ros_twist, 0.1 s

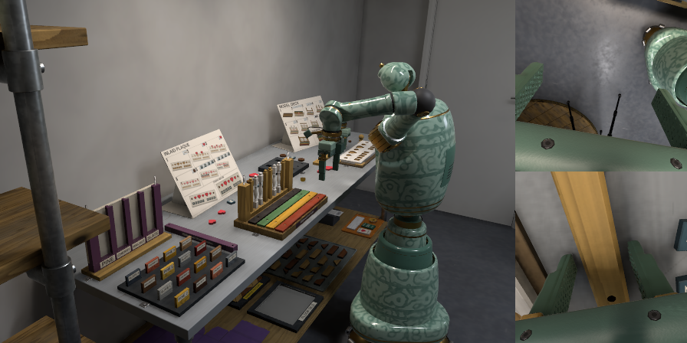R 559 -527 17, 0 -1 -100, 100 -1 0, 53. L 175 563 275, 0 1 -100, 0 -100 -1, 110. Base. Camera -399 1985 839, 49 -80 -35, -85 -52 0

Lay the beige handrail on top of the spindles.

right_twist: {linear: {x: 0.000, y: 0.000, z: 0.000}, angular: {x: 0.00, y: 0.00, z: 0.00}}
right_gripper: {position: 0.053}
left_twist: {linear: {x: 0.000, y: 0.000, z: 0.000}, angular: {x: 0.00, y: 0.00, z: 0.00}}
left_gripper: {position: 0.110}
cmd_vel: {linear: {x: 0.000, y: 0.000}, angular: {z: 0.00}}
